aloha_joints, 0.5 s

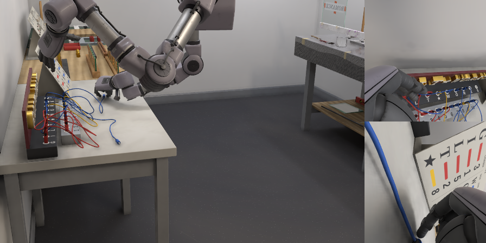R joints -8 4 79 -72 -46 47, 431 -423 14, 3 -73 -68, 95 -20 25, 9, tips 11 30 124, 22 64 125, 5 44 74, -11 40 66, -27 38 59. L joints 29 38 112 84 -100 69, 498 250 368, -33 -83 -46, -84 3 55, 96, tips 15 12 123, 26 -105 124, 5 -106 125, -16 -106 122, -40 -102 103. Torso joints 586. Base. Camera 244 1759 648, -8 -94 -34, -100 9 0
[0.510, 0.658, 1.947, 1.466, -1.751, 1.200, 1.00, 0.015, 0.012, 0.123, 0.026, -0.105, 0.124, 0.005, -0.106, 0.125, -0.016, -0.106, 0.122, -0.040, -0.102, 0.103, -0.144, 0.071, 1.377, -1.257, -0.799, 0.813, 0.10, 0.011, 0.030, 0.124, 0.022, 0.064, 0.125, 0.005, 0.044, 0.074, -0.011, 0.040, 0.066, -0.027, 0.038, 0.059, 0.586, 0.000, 0.000, 0.000]

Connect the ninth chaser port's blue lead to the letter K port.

[0.511, 0.660, 1.947, 1.468, -1.751, 1.201, 1.00, 0.015, 0.012, 0.123, 0.026, -0.105, 0.124, 0.005, -0.106, 0.125, -0.016, -0.106, 0.122, -0.040, -0.102, 0.103, -0.147, 0.077, 1.366, -1.262, -0.790, 0.834, 0.01, 0.015, 0.037, 0.124, 0.022, 0.057, 0.125, 0.005, 0.043, 0.074, -0.011, 0.040, 0.066, -0.027, 0.038, 0.059, 0.586, 0.000, 0.000, 0.000]
